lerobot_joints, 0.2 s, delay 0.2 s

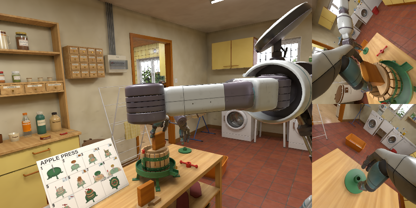R joints 108 23 -119 74 -113 85 -45, 829 -195 86, 0 1 -100, 26 -97 0, 51, tips 22 22 153, 34 94 155, 9 94 154. L joints 111 72 -97 117 102 -44 -51, 639 255 299, 34 2 -94, -13 99 -3, 60, tips 21 -2 154, 21 -109 155, 9 -56 78. Torso joints 505. Camera -216 1003 628, 75 -65 -14, -66 -75 -5
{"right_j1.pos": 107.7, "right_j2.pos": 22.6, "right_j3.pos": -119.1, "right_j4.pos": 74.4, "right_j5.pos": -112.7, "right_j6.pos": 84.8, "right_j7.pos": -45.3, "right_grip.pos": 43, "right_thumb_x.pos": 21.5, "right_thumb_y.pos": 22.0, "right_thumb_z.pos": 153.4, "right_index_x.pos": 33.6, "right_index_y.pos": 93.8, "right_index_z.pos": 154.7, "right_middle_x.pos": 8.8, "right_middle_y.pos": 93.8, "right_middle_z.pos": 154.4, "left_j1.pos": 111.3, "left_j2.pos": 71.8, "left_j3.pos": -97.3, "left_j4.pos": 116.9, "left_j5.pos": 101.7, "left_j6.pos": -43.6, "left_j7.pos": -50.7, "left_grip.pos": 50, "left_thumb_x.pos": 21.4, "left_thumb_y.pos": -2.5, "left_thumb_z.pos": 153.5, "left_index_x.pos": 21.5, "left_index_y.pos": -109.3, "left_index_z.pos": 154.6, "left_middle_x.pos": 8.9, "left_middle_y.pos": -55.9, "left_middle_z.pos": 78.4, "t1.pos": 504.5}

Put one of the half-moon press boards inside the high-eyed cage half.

{"right_j1.pos": 108.5, "right_j2.pos": 22.9, "right_j3.pos": -118.9, "right_j4.pos": 75.0, "right_j5.pos": -112.7, "right_j6.pos": 85.1, "right_j7.pos": -45.3, "right_grip.pos": 43, "right_thumb_x.pos": 21.4, "right_thumb_y.pos": 22.8, "right_thumb_z.pos": 153.4, "right_index_x.pos": 33.6, "right_index_y.pos": 93.9, "right_index_z.pos": 154.6, "right_middle_x.pos": 8.8, "right_middle_y.pos": 94.1, "right_middle_z.pos": 154.4, "left_j1.pos": 111.1, "left_j2.pos": 71.5, "left_j3.pos": -101.7, "left_j4.pos": 117.1, "left_j5.pos": 98.4, "left_j6.pos": -39.0, "left_j7.pos": -50.2, "left_grip.pos": 38, "left_thumb_x.pos": 21.2, "left_thumb_y.pos": -18.4, "left_thumb_z.pos": 154.2, "left_index_x.pos": 22.5, "left_index_y.pos": -94.9, "left_index_z.pos": 154.7, "left_middle_x.pos": 8.9, "left_middle_y.pos": -56.0, "left_middle_z.pos": 78.4, "t1.pos": 500.7}
